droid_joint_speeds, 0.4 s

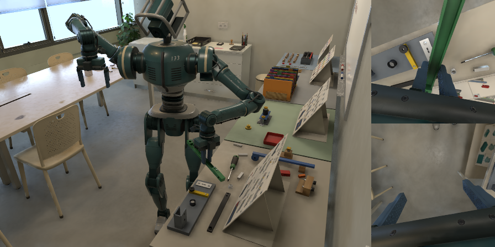R joints -20 138 37 107 -45 84 -142, 390 -253 485, 0 0 -100, 0 100 0, 110. L joints 44 51 -56 106 -118 90 -93, 438 255 150, 6 -2 -100, -66 75 -5, 21. Torso joints 494. Base. Camera 1547 382 925, -87 -17 -46, -18 98 -3

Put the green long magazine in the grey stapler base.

[0.00, 0.00, 0.00, 0.00, 0.00, 0.00, 0.00, 0.00, 0.23, -0.34, -0.30, -0.65, -0.12, -0.42, -1.65, 0.89, 0.000, 0.000, 0.000, 0.000]
